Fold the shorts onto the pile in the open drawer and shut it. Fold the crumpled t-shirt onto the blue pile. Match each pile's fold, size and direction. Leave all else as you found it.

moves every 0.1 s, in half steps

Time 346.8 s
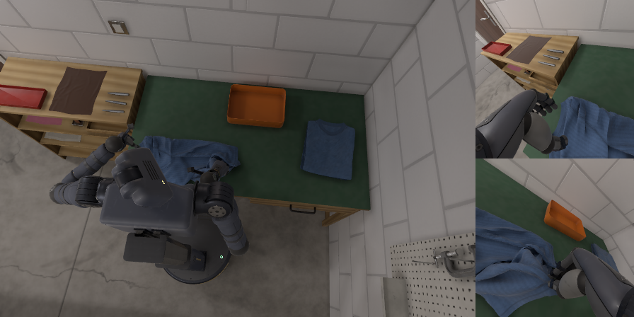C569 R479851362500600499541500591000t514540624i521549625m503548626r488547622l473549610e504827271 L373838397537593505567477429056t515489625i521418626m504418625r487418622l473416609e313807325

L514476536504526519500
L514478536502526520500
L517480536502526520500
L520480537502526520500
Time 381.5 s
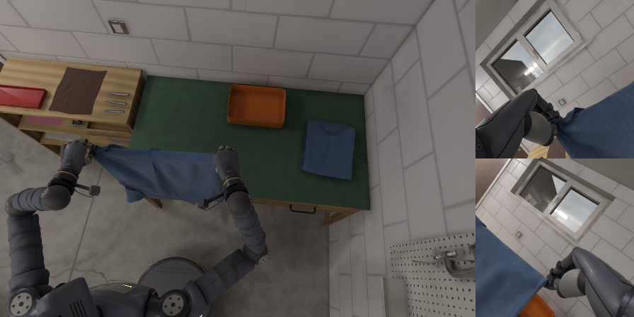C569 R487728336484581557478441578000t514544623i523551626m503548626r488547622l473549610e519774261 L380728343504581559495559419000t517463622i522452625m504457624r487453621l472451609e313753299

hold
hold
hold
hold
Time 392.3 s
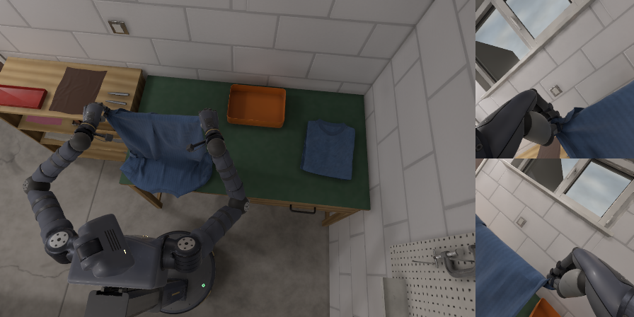C569 R466781403484581557478441578000t514544623i523551626m503548626r488547622l473549610e505817313 L359781411505581558493558419000t517463622i522452625m504457624r487453621l472451609e292794328

R499540498e500540500 L499542498e500542500
R499540498e500540500 L499540498e500540500
R500538500e500540500 L500536500e500538500
R500536500e500538500 L500536500e500536500
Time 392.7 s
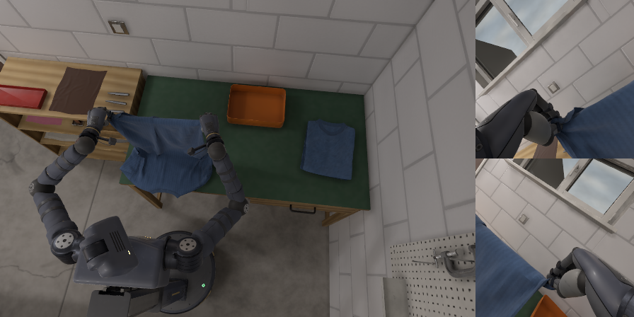C569 R466790403484581557478441578000t514544623i523551626m503548626r488547622l473549610e505826313 L359790411505581558493558419000t516463622i522452625m504457624r487453621l472451609e292803328

R502534499e501536502 L500536500e500536500
R502528499e500532504 L499528498e502534503
R500516500e500520507 L499516498e502522503
hold
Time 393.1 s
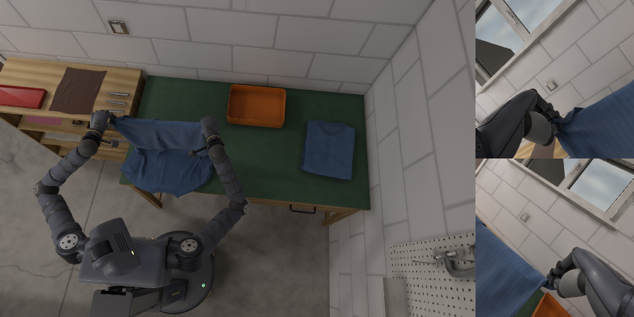C569 R466795403484581557478441578000t514544623i523551626m503548626r488547622l473549610e505833314 L359795411505581558493558419000t517463622i522452625m504457624r487453621l472451609e293810329

hold
R501500497
hold
hold
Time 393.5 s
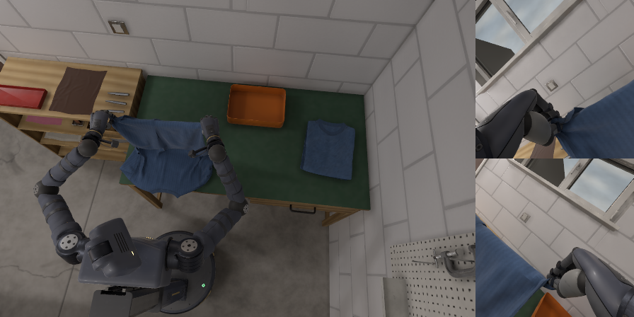C569 R466795402484581557478441578000t514544623i523551626m503548626r488547622l473549610e505833314 L359795411505581558493558419000t517463622i522452625m504457624r487453621l472451609e293810329

hold
B504500500
B514500500
B528500500
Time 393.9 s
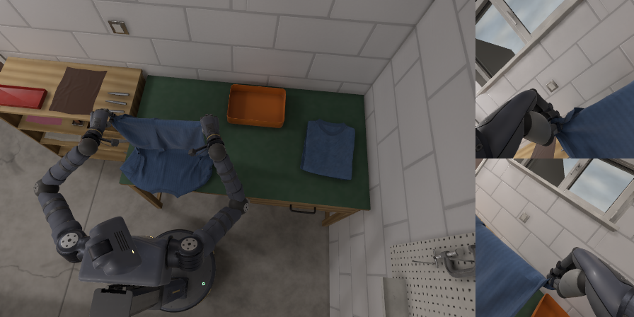C569 R466794405484581557478441578000t514544623i523551626m503548626r488547622l473549610e505833317 L359794414505581559493559419000t517463622i522452625m504457624r487453621l472451609e293810331

B541500500
B550500499
B557500499
B560500499
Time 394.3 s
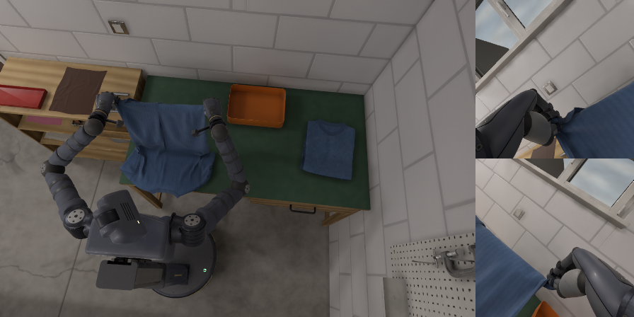C569 R468795426484581557479441578000t514544623i523551626m503548626r488547622l473549610e506833337 L361795435505581558493558419000t517463622i522452625m504457624r487453621l472451609e294810353

B559500500
B555500500
B548500500
B538500499
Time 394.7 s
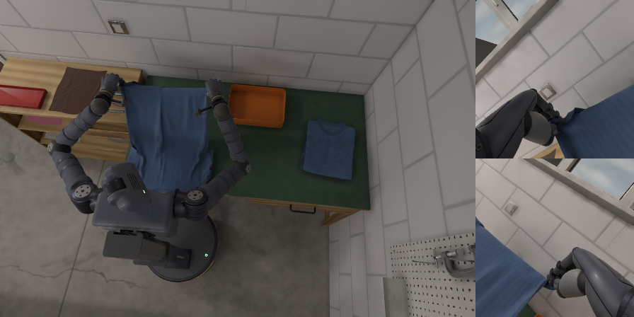C569 R470796451484581556479441578000t514544623i523551626m503548626r488547622l473549610e508833362 L363796460505581558493558419000t517463622i522452625m504457624r487453621l472451609e296810377

B525500500
B511500500
hold
hold
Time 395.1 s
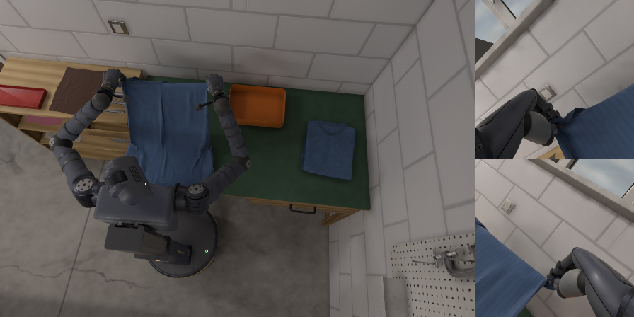C569 R470795457484581557479441578000t514544623i523551626m503548626r488547622l473549610e509833368 L363795466505581558493558419000t517463622i522452625m504457624r487453621l472451609e297810384

hold
hold
hold
hold
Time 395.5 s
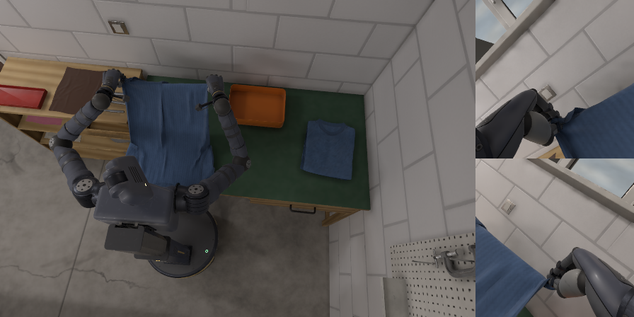C569 R470795457484581557479441578000t514544623i523551626m503548626r488547622l473549610e509833368 L363795466505581558493558419000t517463622i522452625m504457624r487453621l472451609e297810384

hold
hold
hold
hold
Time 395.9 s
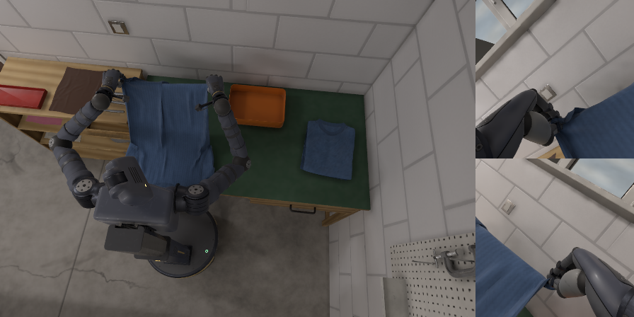C569 R470795457484581557479441578000t514544623i523551626m503548626r488547622l473549610e509833368 L363795466505581558493558419000t517463622i522452625m504457624r487453621l472451609e297810384

hold
hold
hold
hold
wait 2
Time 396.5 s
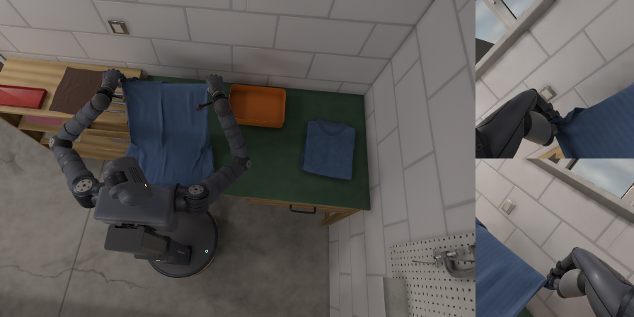C569 R470795457484581557479441578000t514544623i523551626m503548626r488547622l473549610e509833368 L363795466505581558493558419000t517463622i522452625m504457624r487453621l472451609e297810384

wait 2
R500506504 L499506503
R501514509 L501514509
R501524513 L501524513
R501532518499502498500 L501532518498500501500
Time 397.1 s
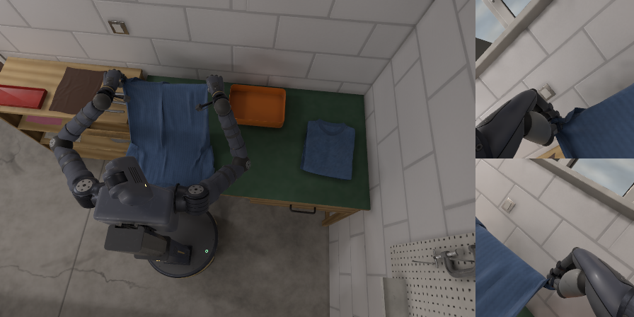C569 R471798459484581557479441578000t514544623i523551626m503548626r488547622l473549610e508834368 L363798467505581558493558419000t517463622i522452625m504457624r487453621l472451609e297811384

R502538522497502499500 L502540522
R502542527497502499500 L502542522
R502544527 L500546523497498499500
R503546524 L501546525
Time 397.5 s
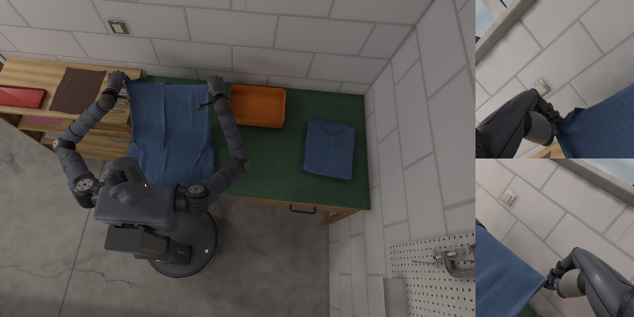C569 R471807464486582555479443579000t514544623i523551626m503548626r488547622l473549610e506838367 L364807472505582557493557418000t517463622i522452625m504457624r487453621l472451609e298816383

R503546524499502498500 L503546524
R503546524497502499500 L502544522498500501500
R503546524497502499500 L502546522
R503546524 L500546523e507512500
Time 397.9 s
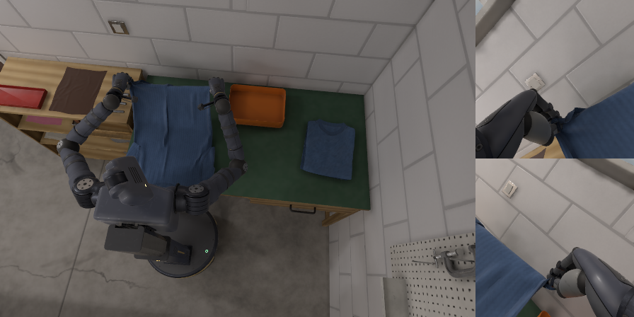C569 R471818470487583554480444581000t514544623i523551626m503548626r488547622l473549610e504841365 L364818478504583556493556417000t517463622i522452625m504457624r487453621l472451609e301820383

R503546524500502500500 L502548522
R502546522497502499500 L502546522498498501500
R502546522497502499500 L502546522
R502546522 L501546521497500499500
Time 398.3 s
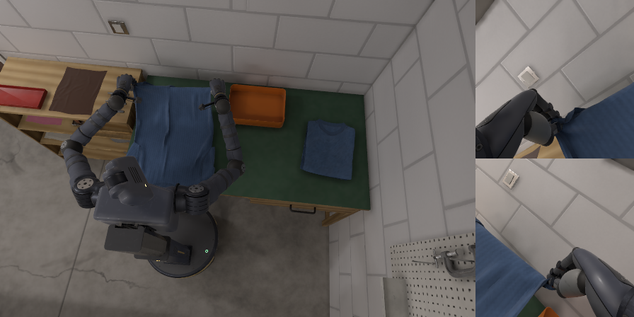C569 R472828475487584553481445582000t514544623i523551626m503548626r488547622l473549610e502844365 L364828483503584555494555417000t517463622i522452625m504457624r487453621l472451609e303823384

R502546522499502498500 L501546521
R502546522497504499500 L502546522498500501500
R502546522497504499500 L502546522
R503546524497504499500 L502544522497500499500
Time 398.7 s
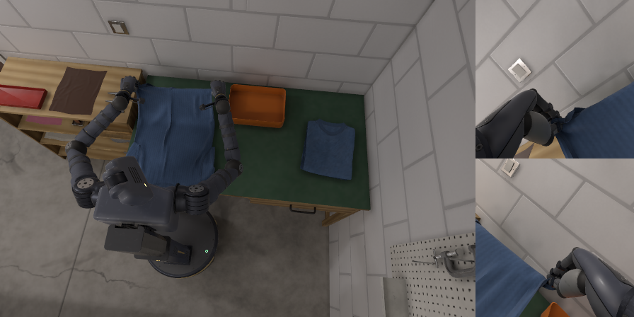C569 R472839480489585552482447583000t514544623i523551626m503548626r488547622l473549610e499846365 L365839488504585553494553416000t517463622i522452625m504457624r487453621l472451609e306827384

R504544526497504499500 L501546525497500499500
R501544525497502499500 L501546525496500500500e519506508
R501546525497502499500 L501546525e519506508
R502546522497504499500 L500544523498500501500e517508506
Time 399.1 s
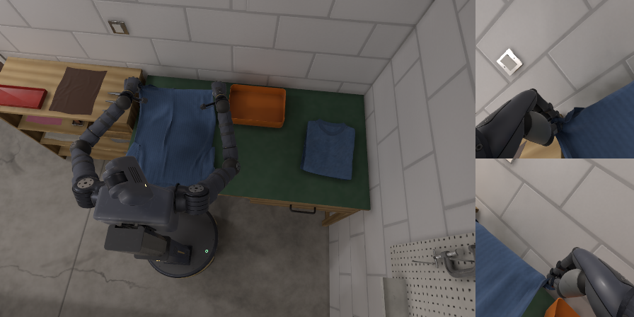C569 R473849486490586550484449584000t514544623i523551626m503548626r488547622l473549610e495846367 L365849493504586551494551414000t517463622i522452625m504457624r487453621l472451609e311829386

R502546522497504499500 L503546521498500501500
R502546520497504499500 L501544521497498499500
R501546518497504499500 L501548518496500500500
R500548516497504499500 L500550516
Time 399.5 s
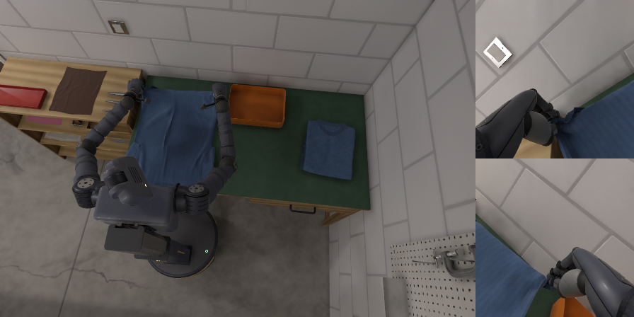C569 R473860490492587548486451586000t515544623i523551626m503548626r488547622l473549610e492846369 L366860498504587549494549413000t517463622i522452625m504457624r487453621l472451609e316832387

R501548513496504498500 L501550513498500501500
R501550509 L501550509497500499500
R500550504499502498500 L500550504
R501552502 L500550500498500501500
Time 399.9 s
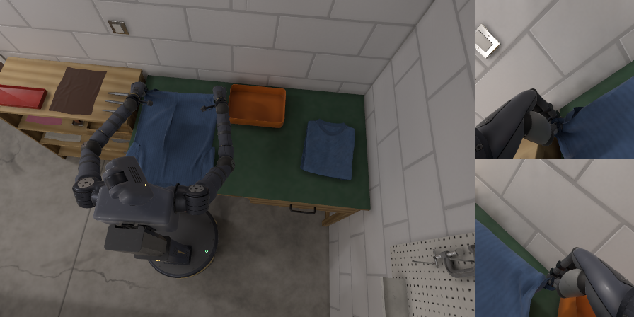C569 R473871492494588547487453587000t515544623i523551626m503548626r488547622l473549610e488847370 L366871500504588547494547412000t517463622i522452625m504457624r487453621l472451609e320835387

R502546499 L499546498
R501540497 L499540498
R501530497 L499530498e508508498
R501520497 L499520498e503504498
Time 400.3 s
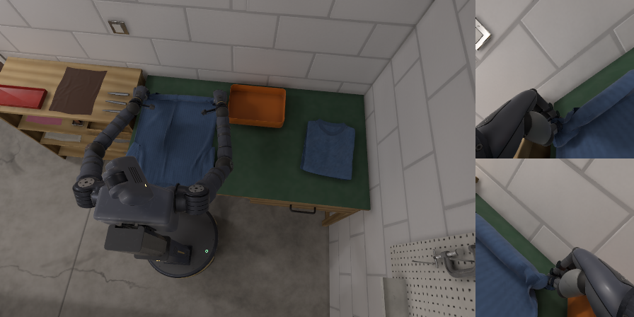C569 R473880492494588547488453587000t515544623i523551626m503548626r488547622l473549610e487848370 L366880500503588547493547412000t517463622i522452625m504457624r487453621l472451609e323838386

R501510497 Le502502499
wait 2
L499500498
R500500500
hold
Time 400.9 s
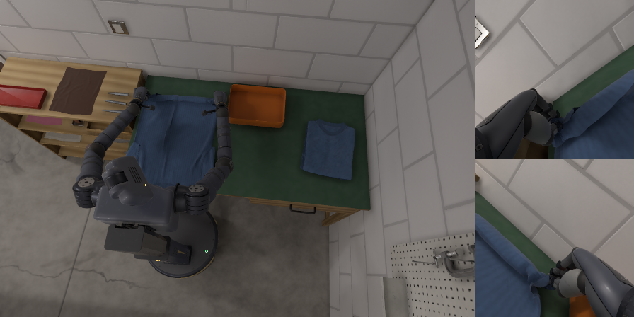C569 R473881492494588547488453587000t515544623i523551626m503548626r488547622l473549610e487849369 L366881500503588547493547412000t517463622i522452625m504457624r487453621l472451609e323839386

hold
R499498503 L499498503502500499500
R499498505503500501500 L500498507
R501496509504498502500 L501498509504502500500
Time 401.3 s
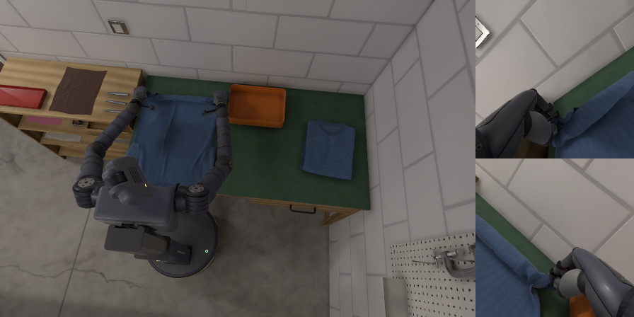C569 R473881493493588548488452587000t515544623i523551626m503548626r488547622l473549610e487848370 L366881501504588548493548412000t517463622i522452625m504457624r487453621l472451609e324839386

R500496512505498501500 L500496512507504500500
R502494515507498500500 L499496514507504500500
R499496517508496502500 L499494517509506499500
R499496517508496502500 L497494518509506499500
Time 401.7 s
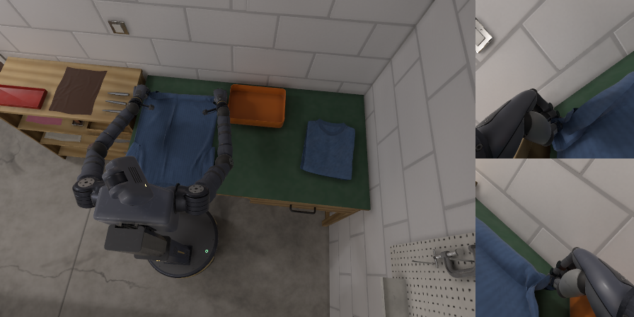C569 R473880496491585552486447584000t515544623i523551626m503548626r488547622l473549610e487846372 L366880504506585553490553416000t516463622i522452625m504457624r487453621l472451609e326839387

R500494516508498502500 L497494518509504499500
R502494515508498502500 L499494514508504498500
R503496512507498500500 L500496512506504499500
R503498510504498500500 L499498510504504500500
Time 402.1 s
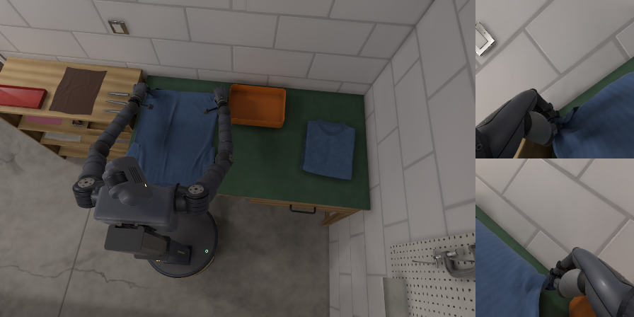C569 R473879500489582557485442580000t514544623i523551626m503548626r488547622l473549610e487842375 L366879508509582557488558419000t516463622i522452625m504457624r487453621l472451609e328839388

R501498506503498501500 L499498505504502500500
L499498503
R498498501
hold
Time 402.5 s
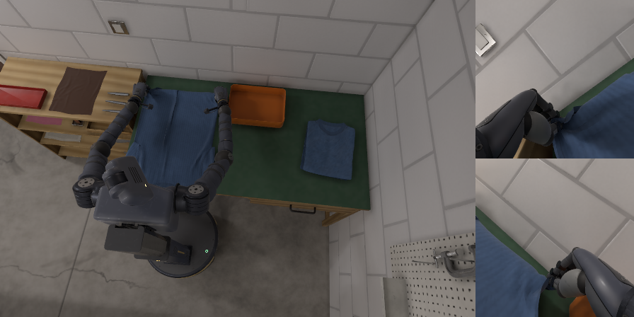C569 R473879501489581557485442580000t514544623i523551626m503548626r488547622l473549610e487841376 L366879508509581558488559420000t516463622i522452625m504457624r487453621l472451609e329839388

hold
hold
B503500500
B511500500
B521500500
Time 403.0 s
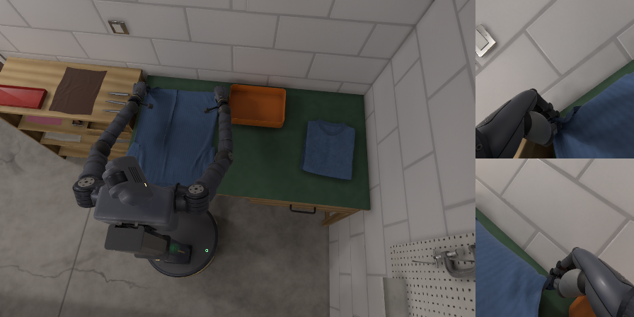C569 R473878502489581558485441580000t514544623i523551626m503548626r488547622l473549610e487841378 L366878510509581559488559420000t516463622i522452625m504457624r487453621l472451609e329839390

B523500500
B514500499
hold
hold
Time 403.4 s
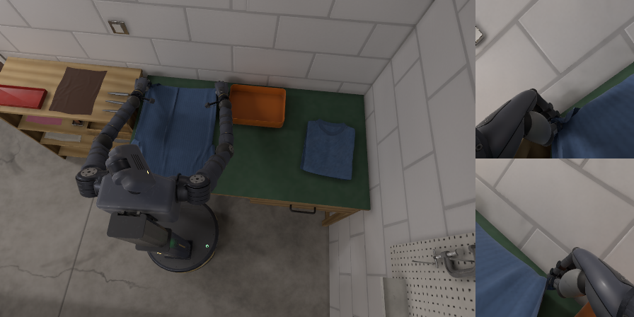C569 R474880511489582557485442580000t514544623i523551626m503548626r488547622l473549610e488841384 L367880518509581557487558420000t516463622i522452625m504457624r487453621l472451609e330839396

hold
hold
hold
hold
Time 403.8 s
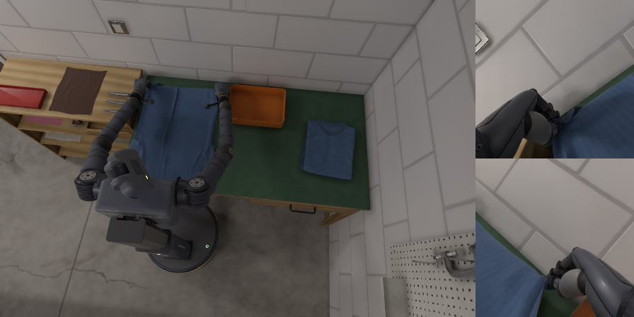C569 R474879508489581557485442580000t514544623i523551626m503548626r488547622l473549610e487841384 L366879516509581558487559420000t516463622i522452625m504457624r487453621l472451609e330839396

hold
hold
hold
hold
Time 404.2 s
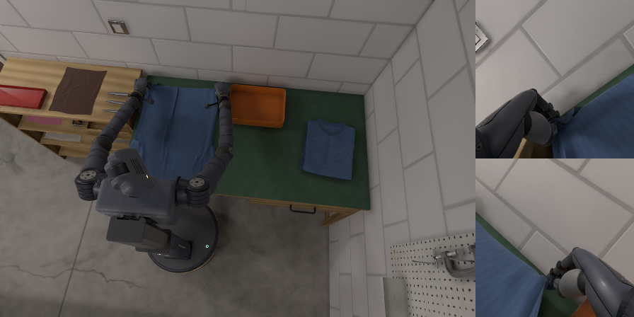C569 R474878508489581557485441580000t514544623i523551626m503548626r488547622l473549610e487841384 L367878516509581558487559420000t516463622i522452625m504457624r487453621l472451609e330839396

hold
hold
hold
hold
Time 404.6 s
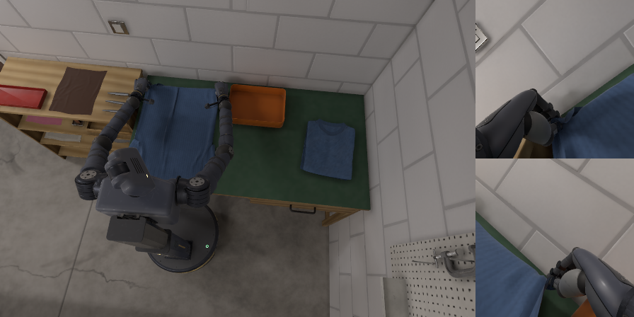C569 R474879509489581557485442580000t514544623i523551626m503548626r488547622l473549610e487841384 L366879516509581558487559420000t516463622i522452625m504457624r487453621l472451609e330839396

R500500500
R500500500 L500500500
R497494499 L503494498500502500500
R493488497 L505490497
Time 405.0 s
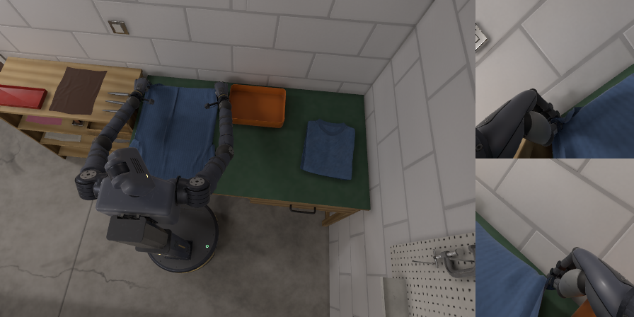C569 R474879509489581557485442580000t514544623i523551626m503548626r488547622l473549610e488841384 L367879516509581558487559420000t516463622i522452625m504457624r487453621l472451609e330839396

R488484496502498499500 L507484496502504499500
R485480495502496499500 L510480494502506499500
R483476494503496501500 L514478492501508502500
R478474495503496501500 L518478491501510502500
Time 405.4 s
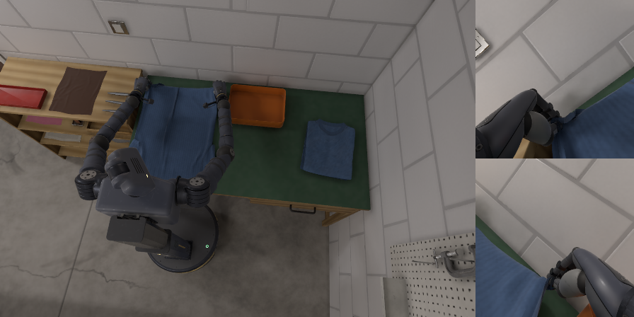C569 R471875508488581558483441579000t514544623i523551626m503548626r488547622l473549610e489842382 L369875515512580558485559421000t516463622i522452625m504457624r487453621l472451609e326837396

R474478495 L520480490502510499500
R471482494501496502500 L523484491502508499500
R469486495503496501500 L525488492502508499500
R468488498502496499500 L526490493500508500500
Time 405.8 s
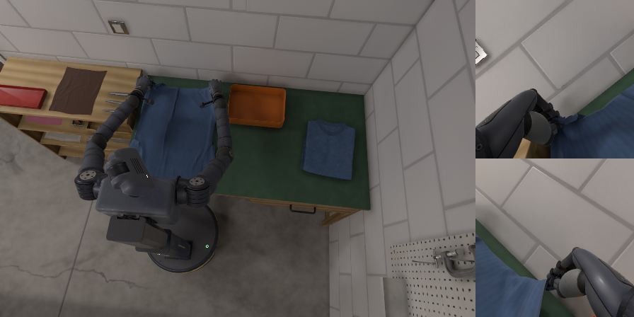C569 R464870507486580559481439577000t514544623i523551626m503548626r488547622l473549610e487844381 L374871513516580558479561423000t516463622i522452625m504457624r487453621l472451609e324836396

R468488498 L526492493500508500500
R466488497501498502500 L526492493502506499500
R466492497501496502500 L525494492502506499500
R468494498 L525496492500508500500
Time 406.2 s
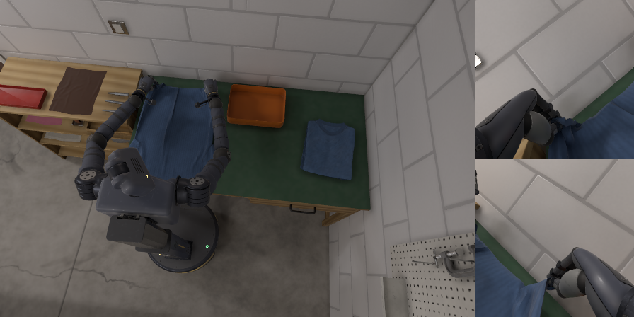C569 R457868506484579559480439577000t514544623i523551626m503548626r488547622l473549610e484846382 L380869512519579558475561425000t516463622i522452625m504457624r487453621l472451609e325835397

R466494497502496499500 L526496493500508500500
R466498497 L526498493502506499500
R467500499501496502500 L526500493502506499500
R466502497501496502500 L526502493502508499500
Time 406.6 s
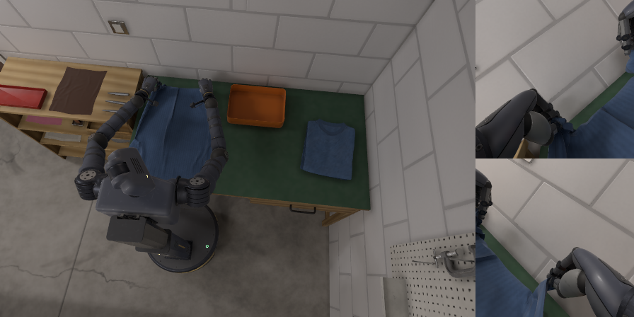C569 R449867506483579559478438576000t514544623i523551626m503548626r488547622l473549610e480847382 L386869510522579557471562427000t516463622i522452625m504457624r487453621l472451609e326835398

R468506498502496499500 L523506496500506500500
R468512498502496499500 L522510494500506500500
R469514500501496502500 L522510494502506499500
R470516497501496502500 L520514495502506499500
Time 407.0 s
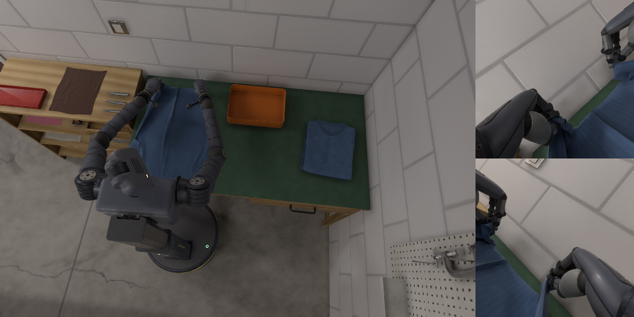C569 R442870505481578559476438575000t514544623i523551626m503548626r488547622l473549610e477847382 L391871509525578557468562429000t516463622i522452625m504457624r487453621l472451609e329835398

R471514499501496502500 L520516495502506499500
R471518499500496500500 L520516495500506500500
R473518498502496499500 L520516495500506500500
R476522498503496501500 L519516496502506499500
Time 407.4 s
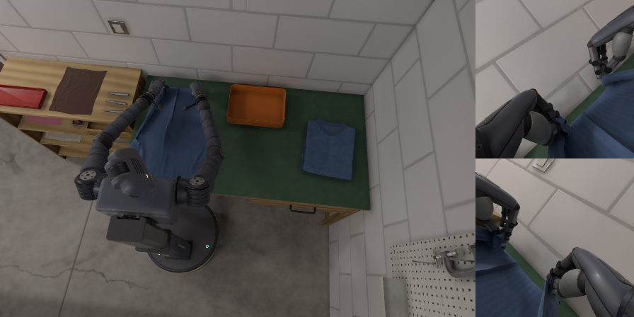C569 R437873505479578559474437573000t514544623i523551626m503548626r488547622l473549610e475847383 L395874508528578556465563430000t516463622i522452625m504457624r487453621l472451609e332837398

R476524498 L519522496502504499500
R478524499501498502500 L519522496502504499500
R480524498 L514520496m502509494
R487520498 L510516497502502499500
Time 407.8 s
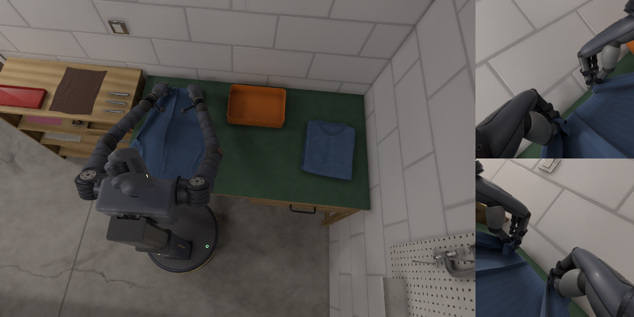C569 R432878505477577560473436572000t514544623i523551626m503548626r488547622l473549610e473846384 L399878507530577556463564432000t516463622i522452625m504457624r487453621l472451609e337839397

R490514499502498499500 L508514498
R495508499 L504508500
L502504499
R499502498
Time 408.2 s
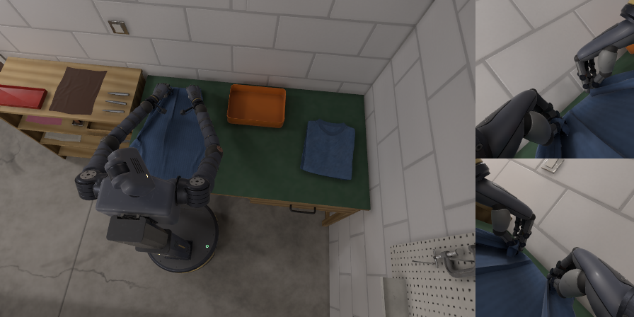C569 R430881505477577560472436572000t514544623i522551626m503548626r488547622l473549610e473845385 L401881507531577556463564433000t516463622i522452625m504456624r487453621l472451609e339841397

hold
hold
hold
R500498500 L500496500
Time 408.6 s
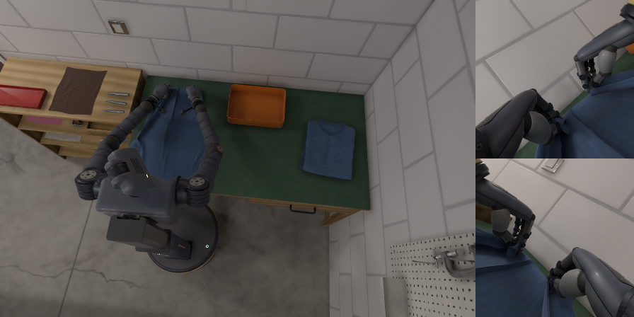C569 R430881505477577560472436572000t514544623i522551626m503548626r488547622l473549610e474845385 L401881507531577556463564433000t516463622i522452625m504456624r487453621l472451609e339841397

R500496500t506531482i496480490m502492494r499505501l498504501 L500494500t503472485i497517491m501503496r499496501l499496501
R500494500t502505496i499505500m501510499r499514501l497514502 L500494500t501494497i499495500m500485501r499484502l498484502
R500494500t501477501i500525501m500525499r499526502l498527501 L502494499t499517502i501474501m500473502r499474501l499475501
R499494498t501469502i499524500m501525500r500524500l501527499 L502494499t499525503i500471501m500471502r500473500l501475499
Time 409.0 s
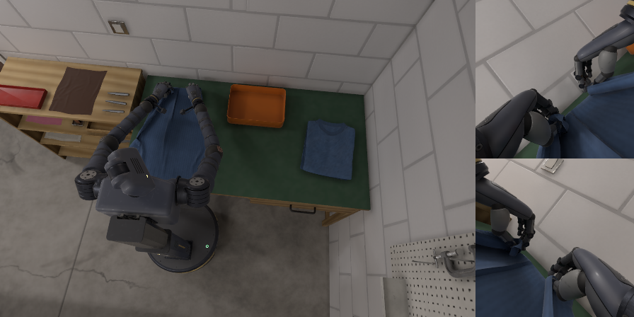C569 R430880505477577560472436572012t515537623i522564627m503564625r486565623l470568612e473845385 L401880507531577556463564433014t516467622i522439626m504438625r486434623l470432611e338841397

R499494498t501465502i498522498m502518499r501515499 L500494500t499528503i499475499m500479500r501483499l502485499
R499494498t500483500m501511499r501510498l502509498 L500494500t500514501i499488499m500487499r501491499l502491498
R500494500t500496500i499505499m501506500l501504499 L500494500t500504500l501495499
R500494500i500501500 L500494500t500499500m500497500
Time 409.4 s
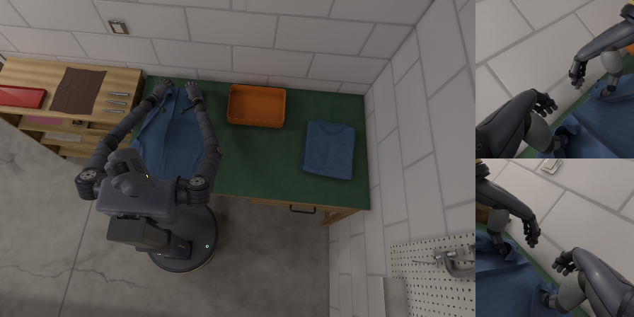C569 R430879505477577560472436572052t515513624i521580625m504579625r487579622l472581609e473846384 L401879507531577556463564433051t515487624i521421625m504420625r487421622l472419609e337840397

R500494500 L500494500
R500496500 L500494500
R500494500 L500492500
R499484498 L499486498
